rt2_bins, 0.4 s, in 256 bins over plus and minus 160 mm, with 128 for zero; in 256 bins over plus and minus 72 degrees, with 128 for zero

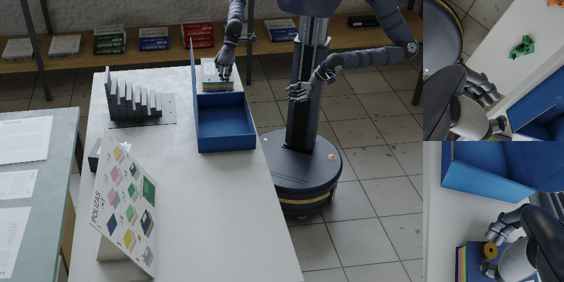R 292 -277 868, 0 -2 -100, 100 -3 0, 30, tips 14 23 124, 25 68 125, 5 67 126, -10 42 56, -22 41 51. L 389 43 916, 33 -92 -21, 7 -20 98, 24, tips 15 -28 124, 21 -66 125, 4 -66 125, -12 -67 122, -28 -69 109. Base. Camera 2092 494 2046, -71 -34 -62, -42 91 -2

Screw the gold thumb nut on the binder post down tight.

0 127 129 128 129 128 201 166 128 128 128 127 128 128 129 127 128 128 128 131 128 125 133 128 128 128 128 128 128 191 128 128 128 128 128 128 128 128 128 128 128 128 128 128 128 128 128 128
